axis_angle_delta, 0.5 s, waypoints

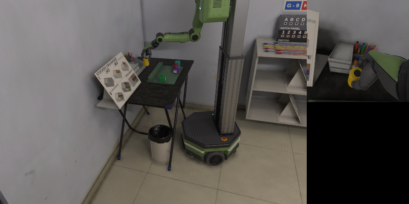R 538 -251 846, 19 24 -95, 79 -61 0, 40, tips 15 18 124, 24 73 125, 6 74 125, -10 42 56. Base. Camera 497 1716 1628, 0 -85 -53, -100 4 -6

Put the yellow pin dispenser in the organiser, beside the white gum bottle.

position: 6.7 -8.2 -0.2; rotation: -0.01 -0.05 -1.00 9.9; gripper: 2.5; thumb: 0.2 2.2 -0.5; index: -0.1 -1.2 -0.3; middle: 0.0 -1.2 -0.3; ring: 0.0 -0.1 0.0
base: 0.0 0.0 0.0
